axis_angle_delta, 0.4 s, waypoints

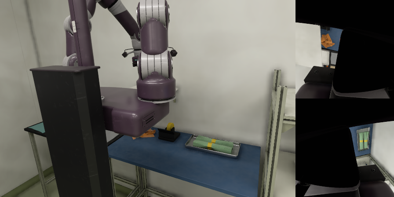R 369 -57 1302, 11 1 -99, 99 -1 11, 4. L 369 49 1303, 10 0 -99, -99 -1 -10, 4. Base. Camera -503 -511 1480, 82 51 -27, 51 -86 -6

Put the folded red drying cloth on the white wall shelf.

right position: 0.0 0.7 0.0; rotation: -0.95 -0.12 0.28 0.3; gripper: 0.0
left position: 0.0 0.7 0.0; rotation: -0.97 -0.05 0.25 0.3; gripper: 0.6
base: 0.0 10.2 0.0
